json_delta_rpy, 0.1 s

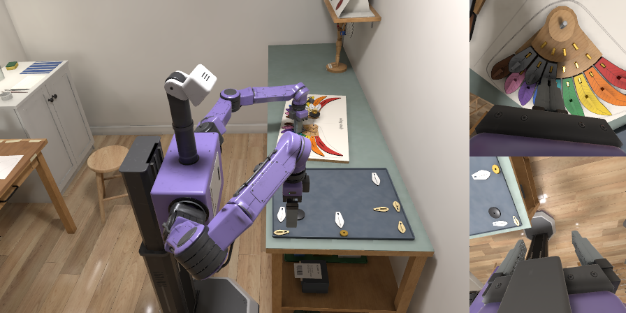R 376 -196 1151, 0 0 -100, 0 -100 0, 94. L 447 640 887, 0 0 -100, 53 -85 0, 5. Base. Camera 331 -945 1893, -11 80 -59, 99 9 -6

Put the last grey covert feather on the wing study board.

{"left": {"grip": 0.17}}
